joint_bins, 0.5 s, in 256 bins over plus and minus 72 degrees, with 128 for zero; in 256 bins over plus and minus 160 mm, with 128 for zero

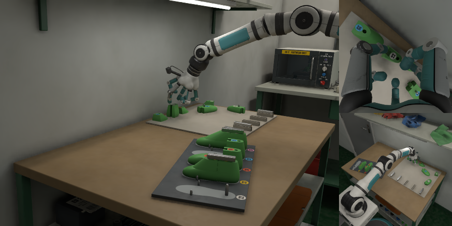R joints -2 72 42 -2 37 108, 918 20 80, 49 -1 -87, -23 -96 -12, 58, tips 0 -41 145, 26 -8 108, 25 34 146, -16 22 108, -26 -9 109. Torso joints 743. Base. Camera 135 1314 385, 52 -82 -23, -84 -54 3

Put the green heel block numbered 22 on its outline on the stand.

128 133 124 126 127 131 91 128 130 127 128 128 128 128 128 128 128 128 128 128 128 128 128 128 128 128
